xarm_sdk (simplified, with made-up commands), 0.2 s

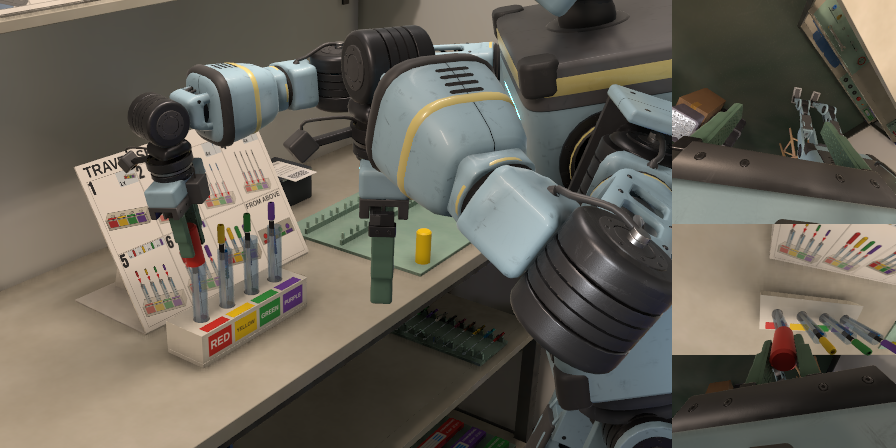R 572 -114 195, -16 -11 -98, -22 -96 14, 29. L 280 324 381, 0 0 -100, 0 -100 0, 110. Base. Camera 282 1205 807, 5 -92 -40, -100 -5 1
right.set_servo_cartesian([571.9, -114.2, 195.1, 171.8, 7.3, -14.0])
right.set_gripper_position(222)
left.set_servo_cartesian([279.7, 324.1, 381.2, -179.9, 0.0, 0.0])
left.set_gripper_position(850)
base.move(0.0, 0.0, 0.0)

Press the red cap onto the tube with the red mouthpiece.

right.set_servo_cartesian([570.0, -116.3, 194.1, 171.7, 7.3, -14.1])
right.set_gripper_position(2)
left.set_servo_cartesian([279.9, 324.0, 381.1, -179.9, 0.0, 0.0])
base.move(0.0, -0.2, 0.0)
